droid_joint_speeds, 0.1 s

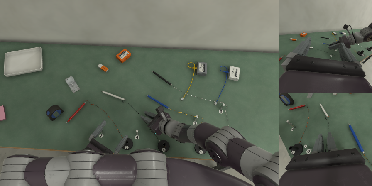R joints -55 48 73 38 -22 -35 -170, 331 282 915, 28 77 -57, 94 -34 0, 17. L joints 111 78 2 123 -120 -74 156, 192 367 1035, 97 -23 -7, -23 -97 -6, 94. Torso joints 866. Camera -10 176 1922, 40 15 -90, 33 -94 -2

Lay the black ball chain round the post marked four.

[-0.02, 0.54, -0.26, -0.30, 0.02, 0.02, 0.00, 0.82, 0.00, 0.00, 0.00, 0.01, 0.00, 0.01, -0.01, 0.00, 0.000]
